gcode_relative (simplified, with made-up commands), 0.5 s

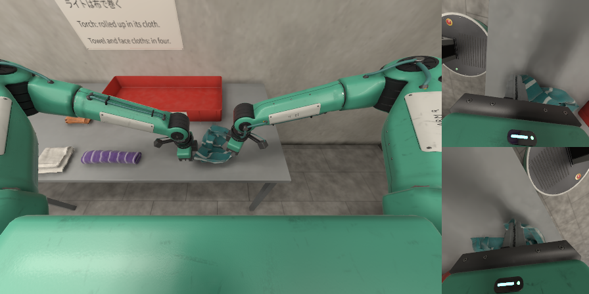R 469 -57 90, -1 9 -100, -90 44 4, 2. L 462 135 61, 2 -2 -100, 100 3 2, 2. Base. Head 0 55. Camera 128 1 628, 57 0 -82, 0 -100 0

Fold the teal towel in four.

T1 G91 G1 X-13.8 Y-14.5 Z71.6 A-2.2 B-0.2 C-0.5 S3.1
T2 G91 G1 X-11.6 Y-7.6 Z78.7 A0.3 B0.3 C-0.8 S3.0
